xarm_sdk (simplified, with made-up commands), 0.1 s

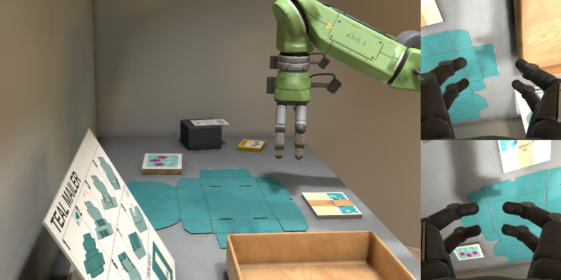R 455 -169 211, 0 0 -100, 0 100 0, 30, tips 18 -23 130, 18 23 131, -18 23 131, -18 -23 130. L 452 169 211, 0 0 -100, 0 100 0, 70, tips 18 43 145, 18 -43 146, -18 -43 146, -18 43 146. Base. Camera 458 1292 517, 13 -96 -26, -99 -14 2
right.set_servo_cartesian([455.2, -169.2, 211.3, 179.9, -0.1, 179.8])
right.set_gripper_position(200)
right.move_thumb(18.4, -22.5, 130.4)
right.move_index(18.4, 23.2, 130.8)
right.move_middle(-18.4, 23.1, 130.8)
right.move_ring(-18.4, -22.7, 130.2)
left.set_servo_cartesian([452.2, 168.8, 210.5, 179.7, 0.0, -179.9])
left.set_gripper_position(471)
left.move_thumb(18.4, 42.9, 145.3)
left.move_index(18.4, -43.0, 145.6)
left.move_middle(-18.4, -43.0, 145.6)
left.move_ring(-18.4, 42.9, 145.6)
base.move(0.0, 0.0, 0.0)

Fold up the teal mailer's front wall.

right.set_servo_cartesian([455.8, -168.1, 211.1, 180.0, -0.1, 179.8])
right.set_gripper_position(199)
right.move_index(18.4, 22.6, 130.1)
right.move_middle(-18.4, 22.6, 130.1)
right.move_ring(-18.4, -22.8, 130.1)
left.set_servo_cartesian([452.9, 169.9, 210.0, 179.8, 0.0, -179.9])
left.move_thumb(18.4, 42.7, 145.2)
left.move_index(18.4, -43.2, 145.6)
left.move_middle(-18.4, -43.2, 145.6)
left.move_ring(-18.4, 43.1, 145.6)
base.move(1.5, 9.7, -3.5)
